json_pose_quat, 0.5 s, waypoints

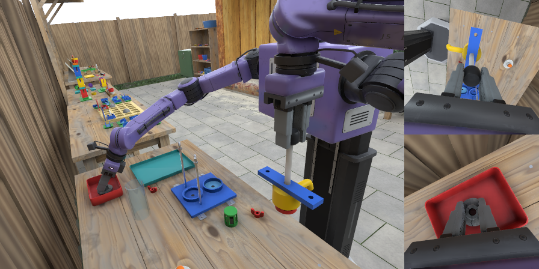R 746 -278 32, 56 -9 -83, -16 -99 0, 27. L 329 236 326, 0 0 -100, 99 14 0, 31. Base. Camera 616 547 525, -30 -86 -41, -92 37 -10
{"right": {"position": [0.746, -0.278, 0.032], "rotation": [0.024, 0.952, -0.075, 0.294], "gripper": 0.027}, "left": {"position": [0.329, 0.236, 0.326], "rotation": [0.001, 0.657, 0.754, -0.001], "gripper": 0.031}, "base": [0.000, 0.000, 0.000]}

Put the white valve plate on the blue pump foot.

{"right": {"position": [0.745, -0.277, 0.044], "gripper": 0.039}, "left": {"gripper": 0.000}}
